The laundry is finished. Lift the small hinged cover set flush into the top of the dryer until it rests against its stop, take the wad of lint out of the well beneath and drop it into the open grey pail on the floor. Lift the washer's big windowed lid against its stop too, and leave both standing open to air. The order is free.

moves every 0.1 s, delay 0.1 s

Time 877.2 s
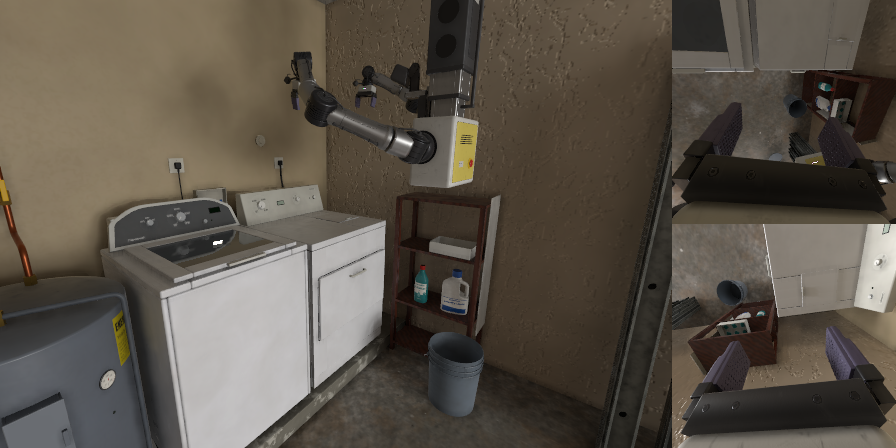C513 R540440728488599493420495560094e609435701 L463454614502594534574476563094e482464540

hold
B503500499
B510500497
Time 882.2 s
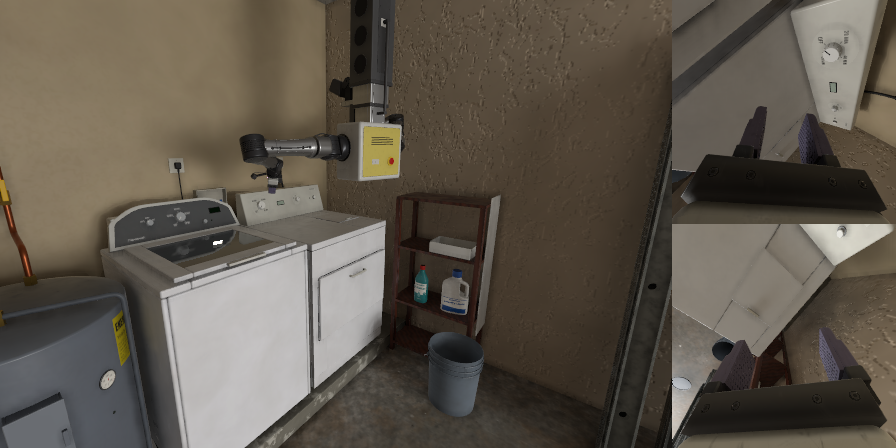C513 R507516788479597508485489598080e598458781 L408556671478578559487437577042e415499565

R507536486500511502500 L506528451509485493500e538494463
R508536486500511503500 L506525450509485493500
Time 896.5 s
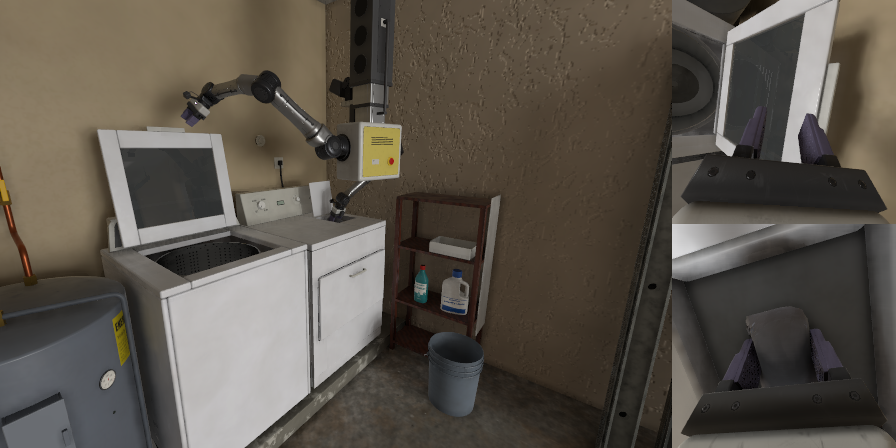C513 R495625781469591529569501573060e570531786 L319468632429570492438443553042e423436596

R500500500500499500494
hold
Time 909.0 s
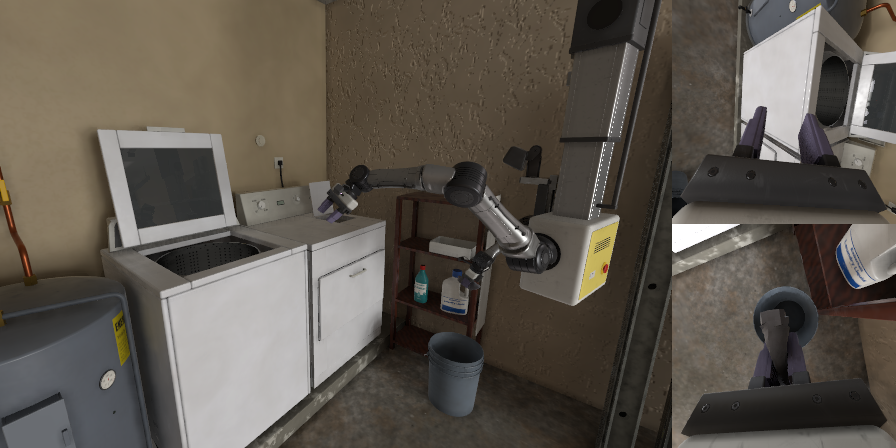C513 R674682637472591531574500567011e756601645 L486557508429570498442443558042e587524463

hold
R500502500
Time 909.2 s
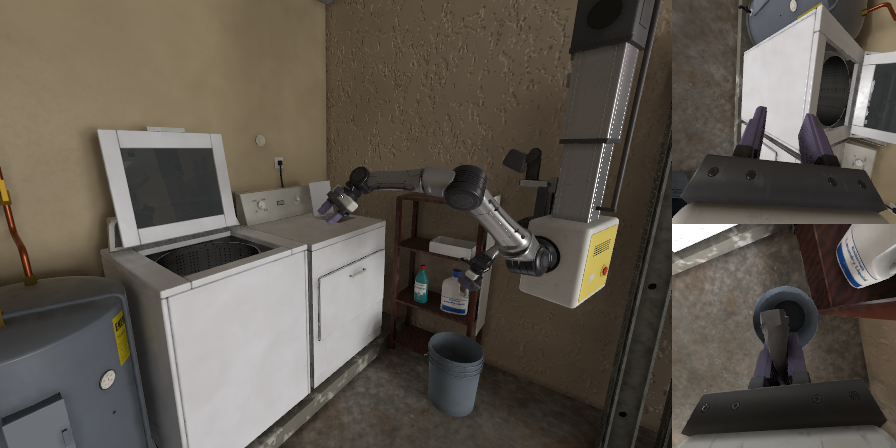C513 R674683637472591531574500567011e756603645 L486558507429570498442443558042e587526463

L500501500
hold
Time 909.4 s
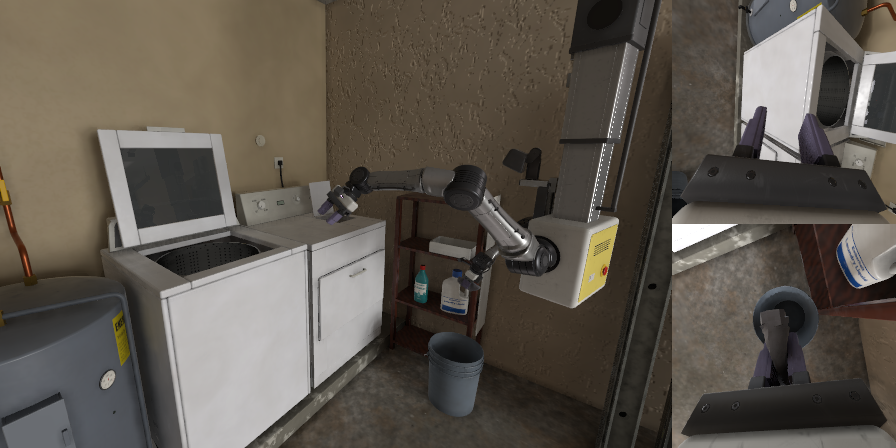C513 R674683637472591531574500567011e756603645 L486558508429570498442443558042e587526463

hold
R498511500
R497523499499501500500
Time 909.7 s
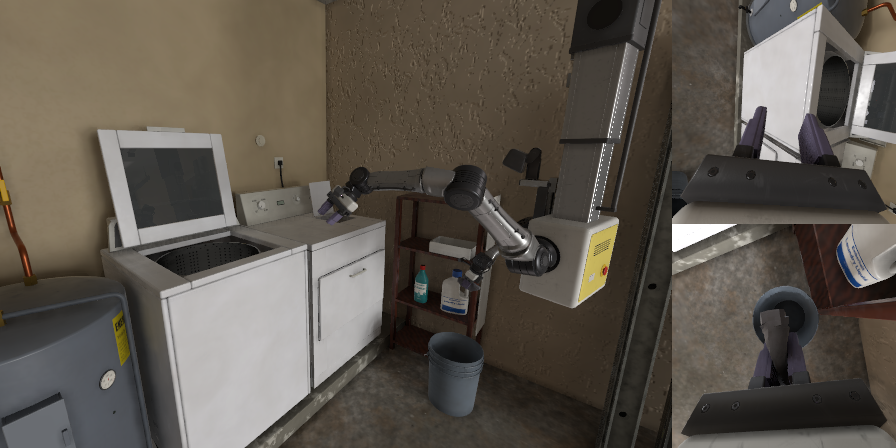C513 R674683637472591531574500567011e756603645 L486558507429570498442443558042e587526463

R495537498498502501500
R494546498498503501500e487528494
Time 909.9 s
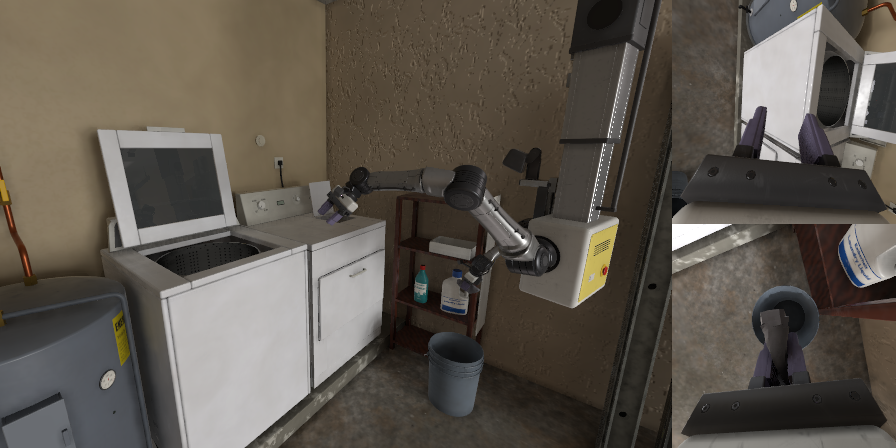C513 R674688637472591531574500567011e754606645 L486558508429570498442443558042e587526463

R495551498498503501500e484531492
R495552498498503501500e485532490
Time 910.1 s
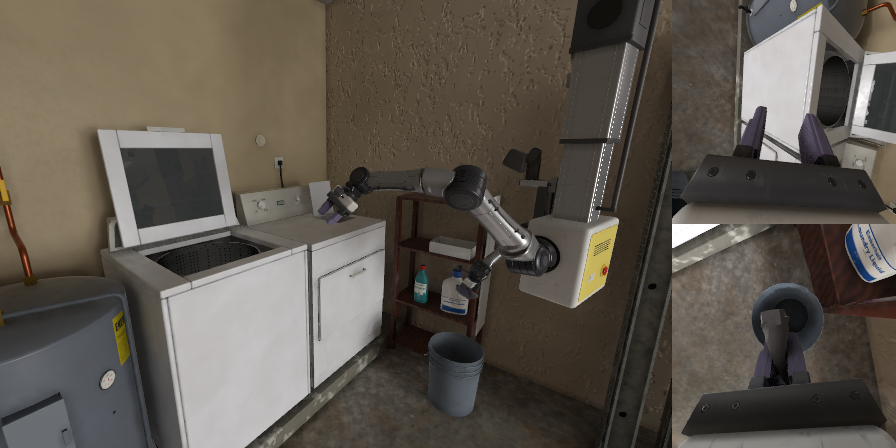C513 R672697637472591530576502566011e752612643 L486558507429570498442443558042e587526463

R496552498498503501500e486535487
R496552497499502501500e486534486
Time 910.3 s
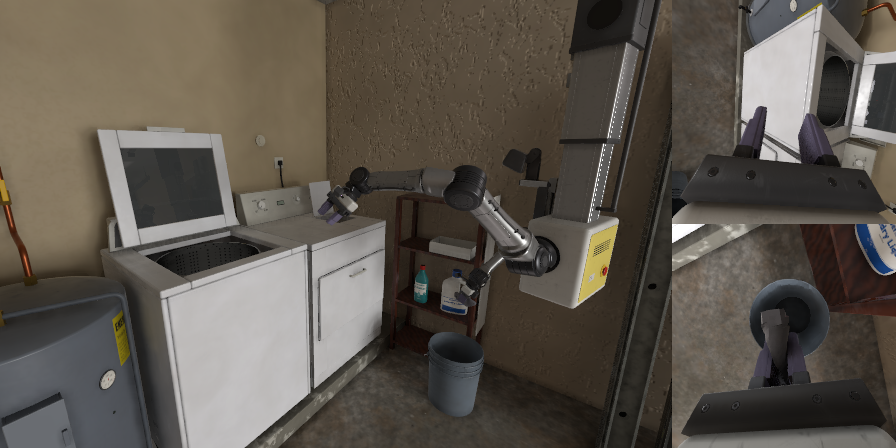C513 R671708636472592529577503564011e748619641 L486558508429570498442443558042e587526463

R497553497499502501500e486534484
R498553498498503501500e485534482
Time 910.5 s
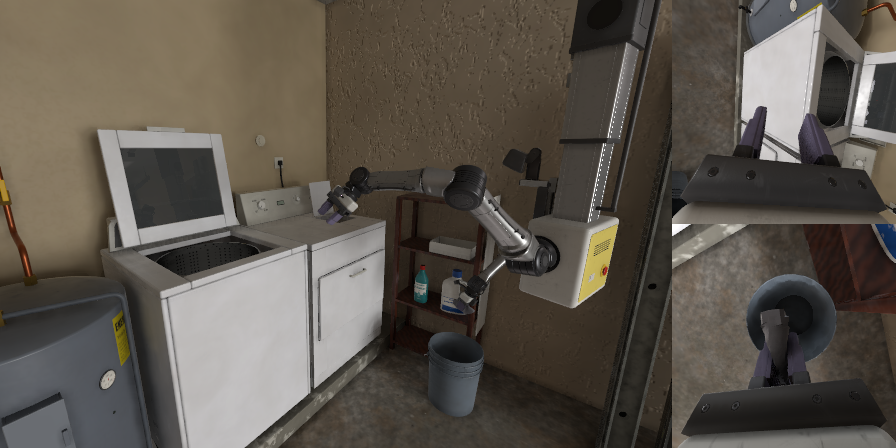C513 R670719636472592529578504562011e745626639 L486558508429570498442443558042e587526463

R498552499498503501500e485533479
R498552498498503501500e484534477
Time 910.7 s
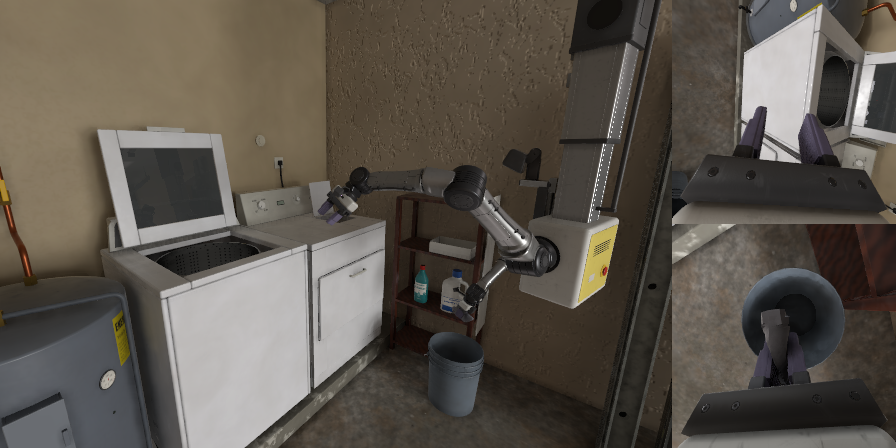C513 R670730635472592528579506561011e742633635 L486558507429570498442443558042e587526463

R498553498498503501500e482534474
R499552498498503501500e480534471
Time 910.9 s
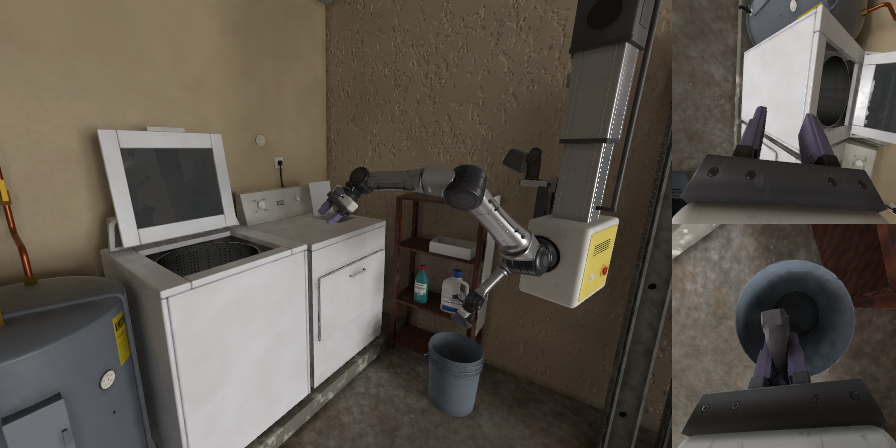C513 R669741635472592527580507559011e738640630 L486558508429570498442443558042e587526463

R499551498498503501500e478533467
R499549498e474532462
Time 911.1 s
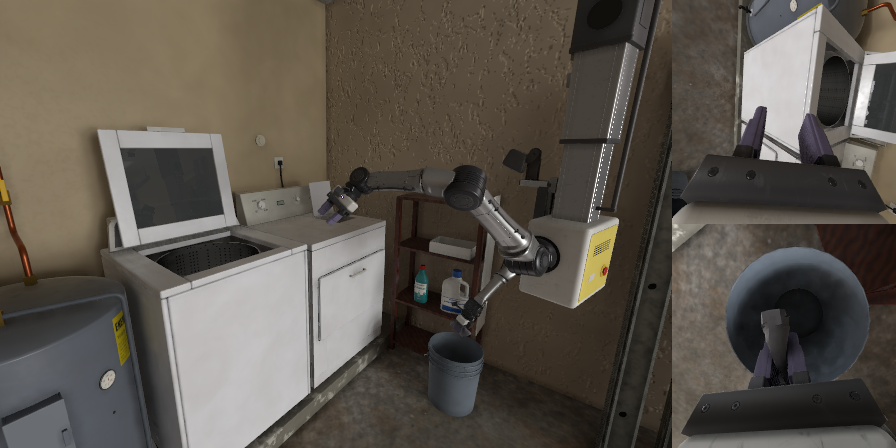C513 R669752635472592526582508557011e734647624 L486558507429570498442443558042e587526463

R499541498499502500500e475527463
R499530499499502500500e478520468
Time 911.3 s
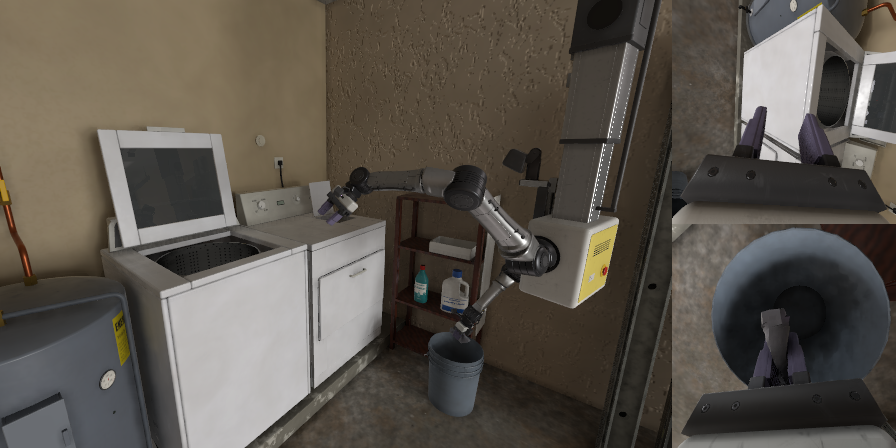C513 R669763634472593525582510556011e729654616 L486558508429570498442443558042e587526463

R500516500e487511481
hold
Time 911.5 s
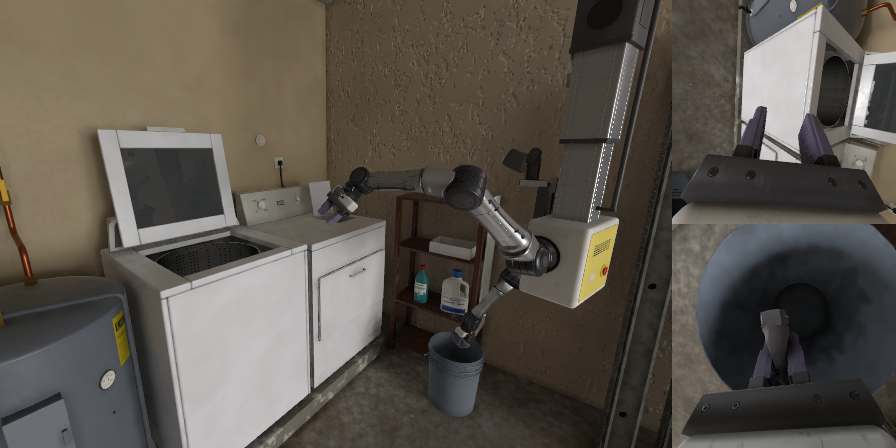C513 R669771634472593525583510554011e723659608 L486558507429570498442443558042e587526463

hold
hold
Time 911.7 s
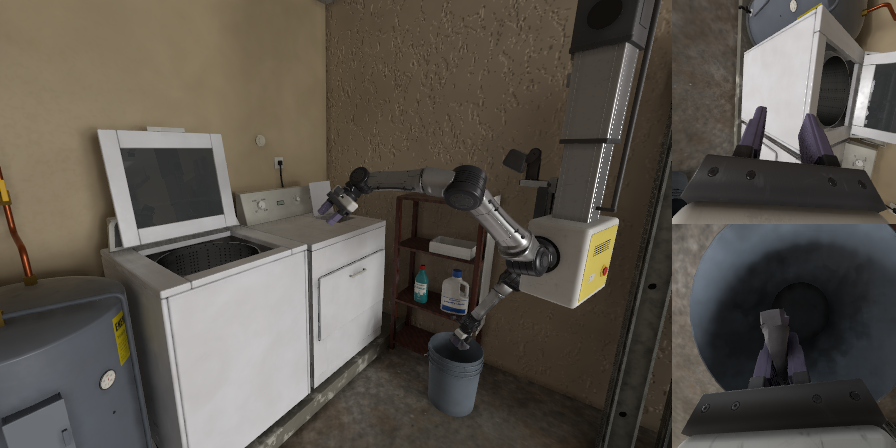C513 R669771634472593525583510554011e723659608 L486558507429570498442443558042e587526463

hold
R499500500500500500540
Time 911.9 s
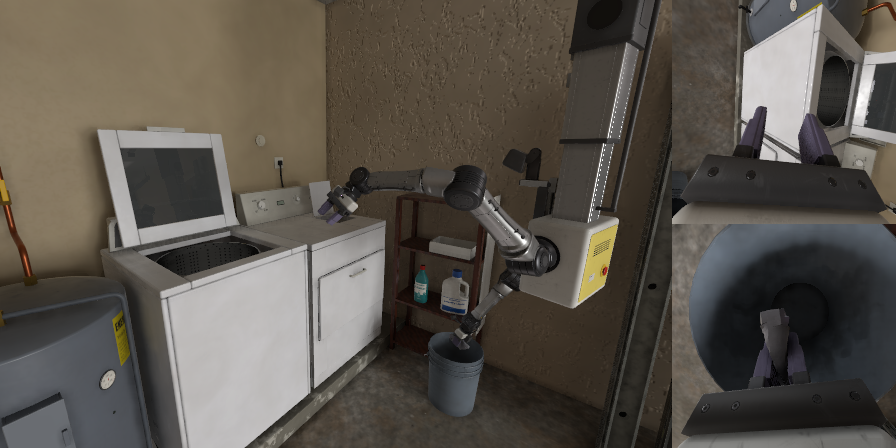C513 R669771634473593525583510554011e723659608 L486558508429570498442443558042e587526463

R500500501500500500540
R500500501500500500540
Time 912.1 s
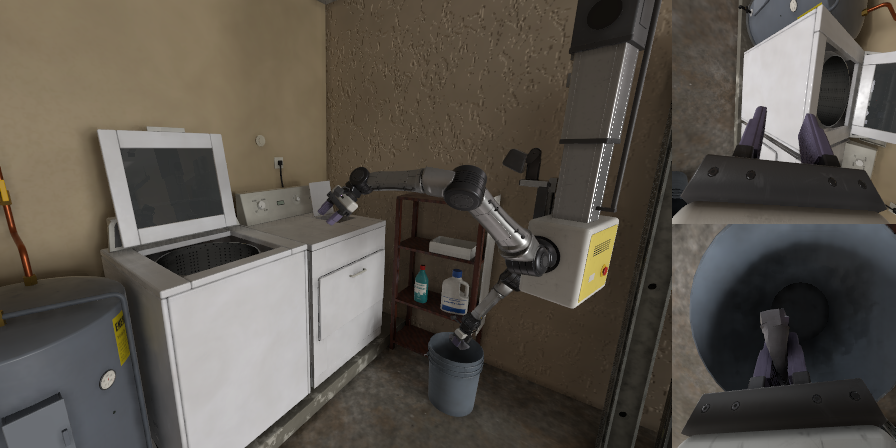C513 R669771634473593525583510554011e723659608 L486558507429570498442443558042e587526463

R500500500500500500540
R500500499500500500540
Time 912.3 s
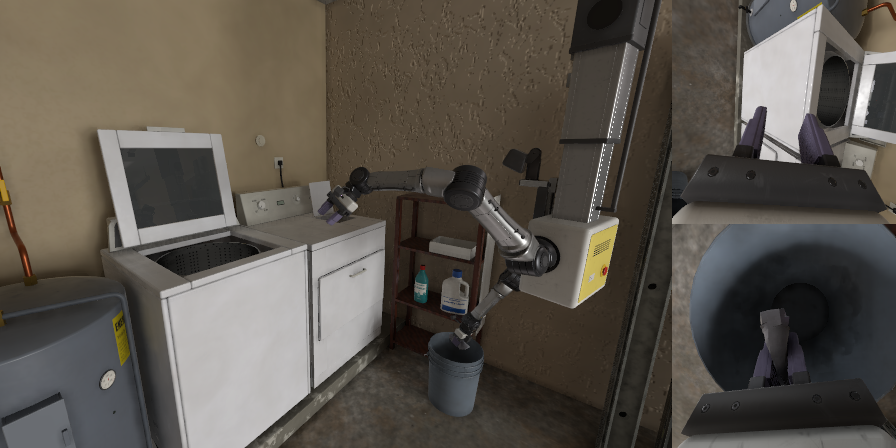C513 R669771634473593525583510554011e723659608 L486558508429570498442443558042e587526463

R500500499500500500540
R500500500500500500540
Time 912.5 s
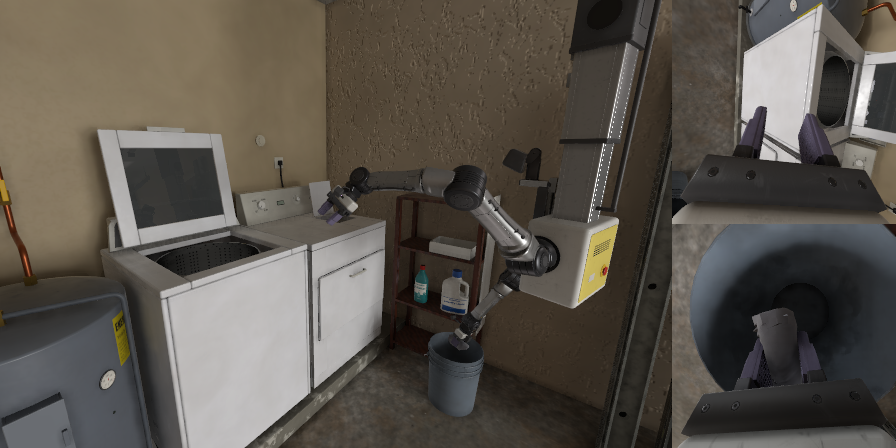C513 R669771634472593525583510554036e723659608 L486558507429570498442443558042e587526463

R500500500500500500540
R500500500500500500538
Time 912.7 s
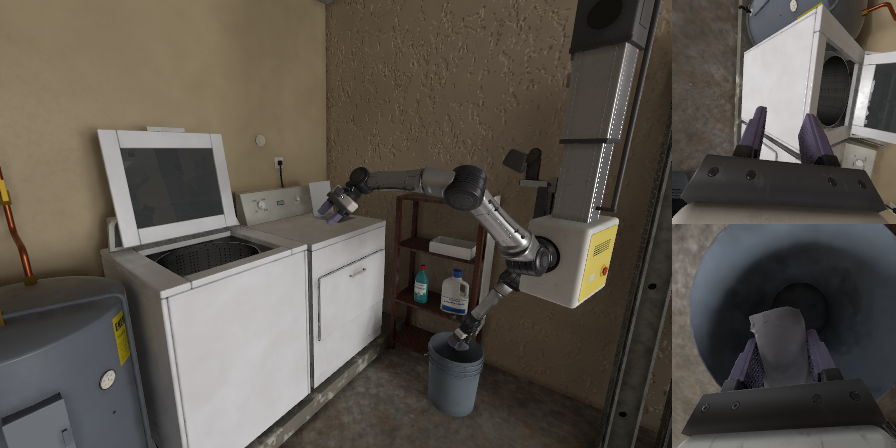C513 R669771634473593525583510554055e723659608 L486558507429570498442443558042e587526463

hold
hold
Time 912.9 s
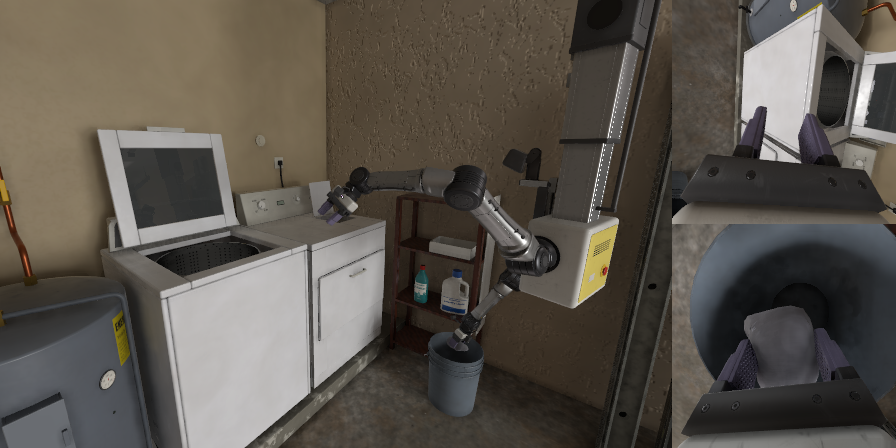C513 R669771634473593525583510554074e723659608 L486558507429570498442443558042e587526463

hold
hold
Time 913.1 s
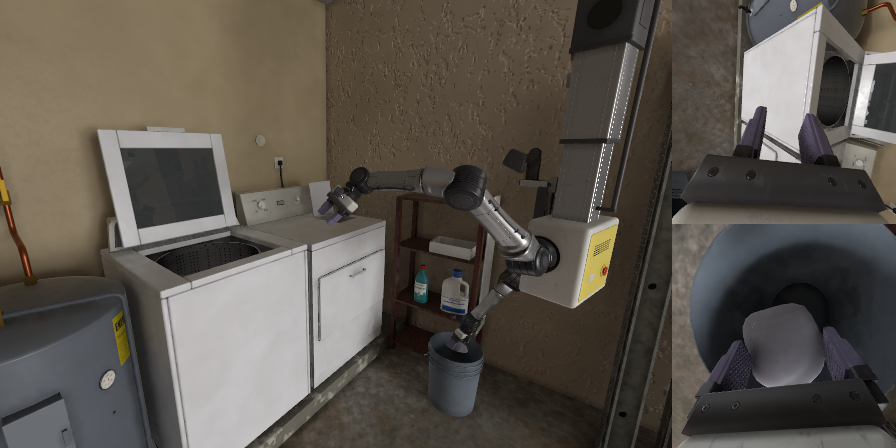C513 R669771634473593525583510554094e723659608 L486558507429570498442443558042e587526463

hold
R500498500
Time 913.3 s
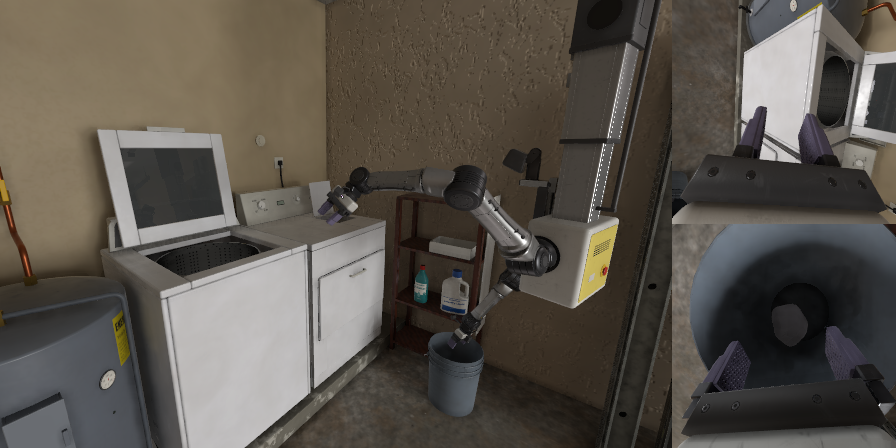C513 R669771634473593525583510554093e723659608 L486558507429570498442443558042e587526463

R501491499
R503481498
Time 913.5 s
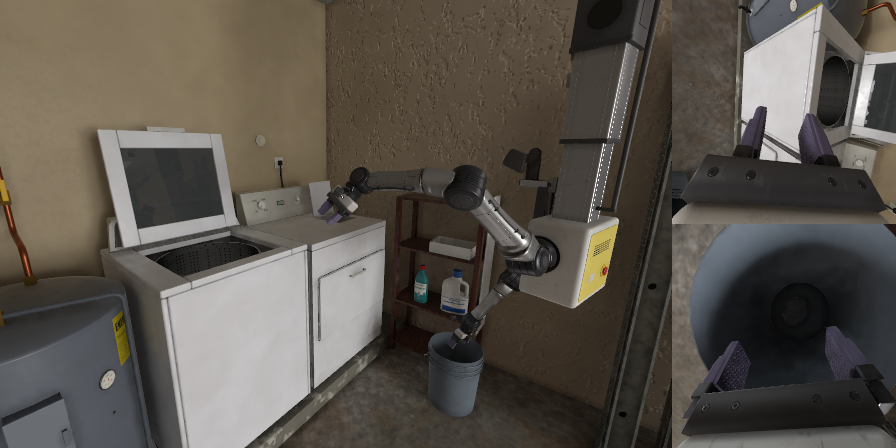C513 R669771634473593525583510554093e723659608 L486558507429570498442443558042e587526463

R505470498
R505461497e528475534
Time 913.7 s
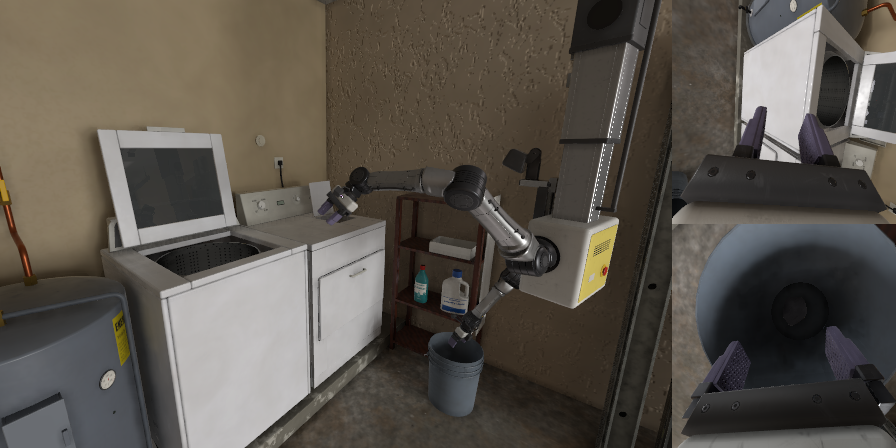C513 R669767633473593525583510554093e727657613 L486558507429570498442443558042e587526463

R505458496e526473532
R505460495e522475526
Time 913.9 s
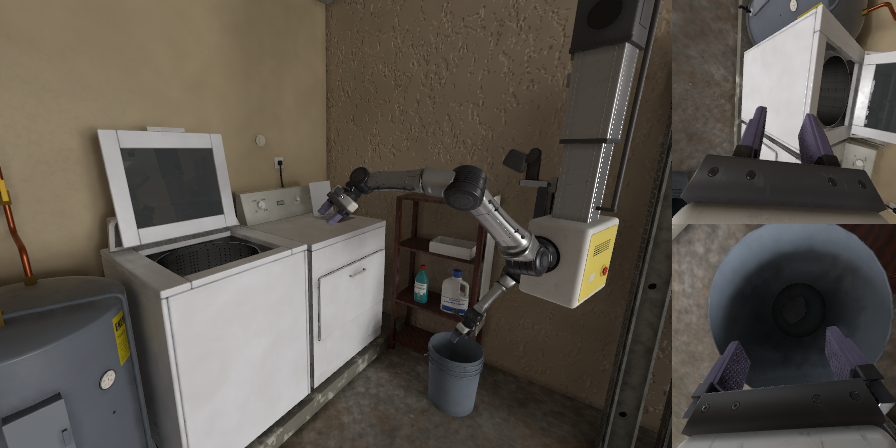C513 R670759633473593525583510554093e733652620 L486558508429570498442443558042e587526463

R504468495e517480519
R503477496e511486512
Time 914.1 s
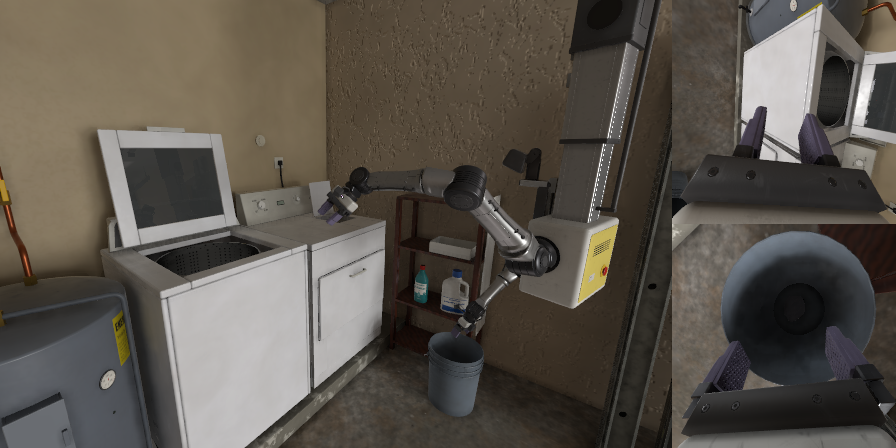C513 R671751632472593525583510554093e738646625 L486558508429570498442443558042e587526463

R502489498
hold
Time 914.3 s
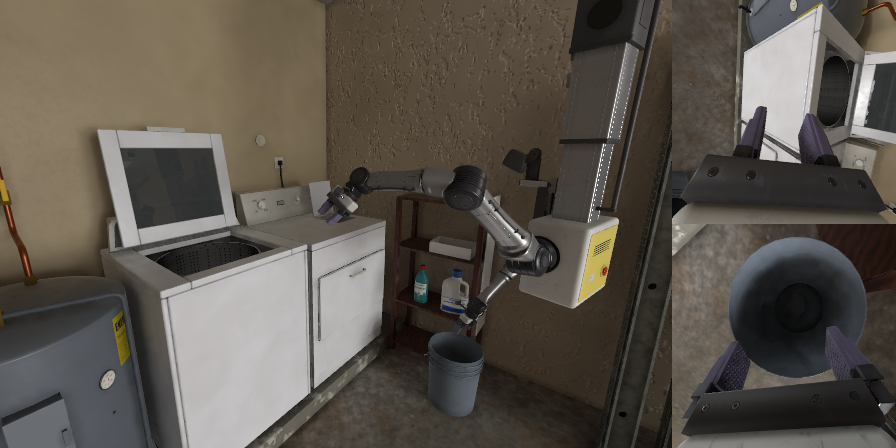C513 R672745631472593525583510554093e741643628 L486558508429570498442443558042e587527463

hold
hold
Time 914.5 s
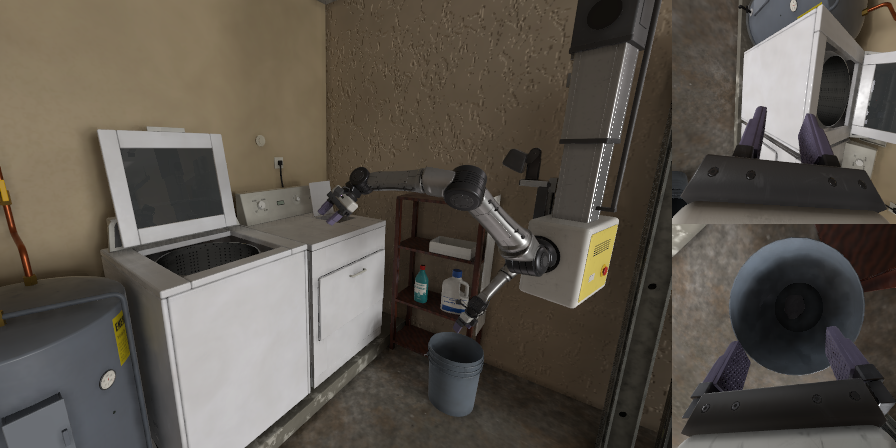C513 R672744631473593525583510554093e741643628 L486558508429570498442443558042e587526463

R500500500
hold
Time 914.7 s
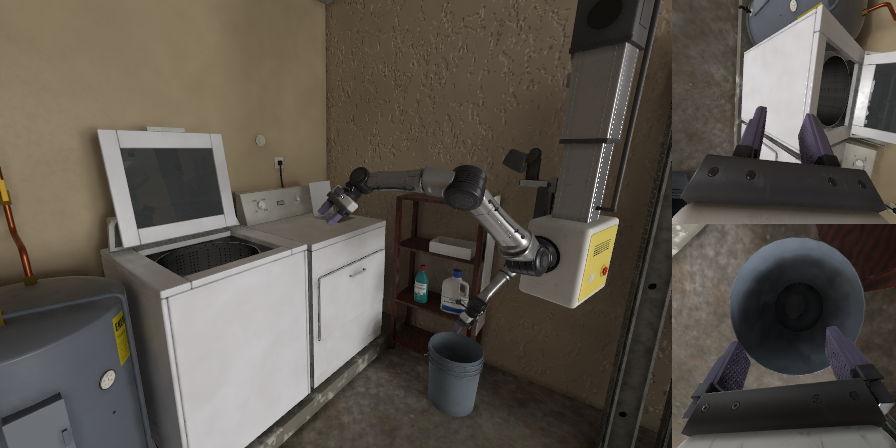C513 R672744631473593525583510554093e741643628 L486558507429570498442443558042e587526463

hold
hold
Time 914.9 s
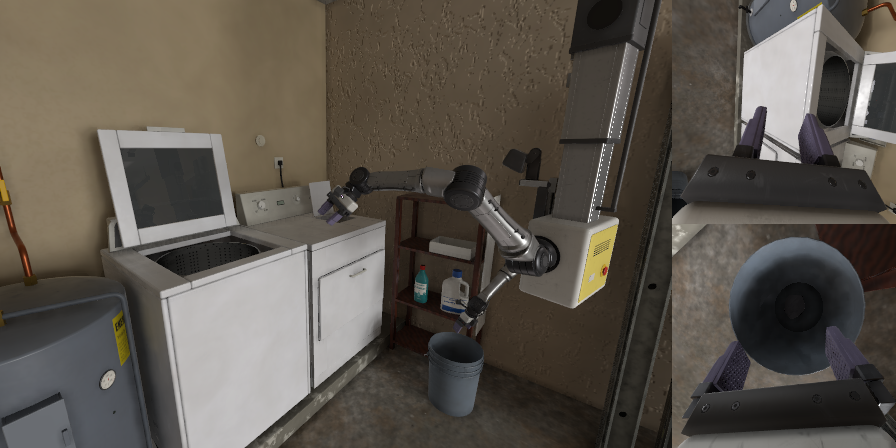C513 R672744631473593525583510554093e741643628 L486558508429570498442443558042e587526463

hold
hold
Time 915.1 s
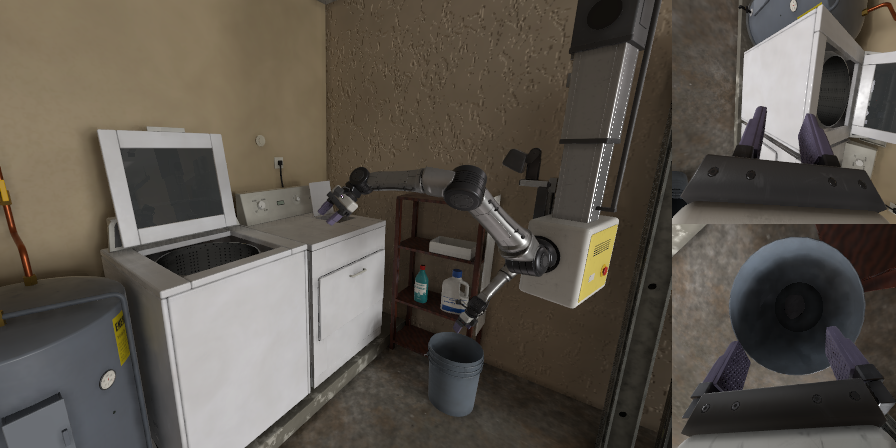C513 R672744631473593525583510554093e741643628 L486558507429570498442443558042e587526463

done
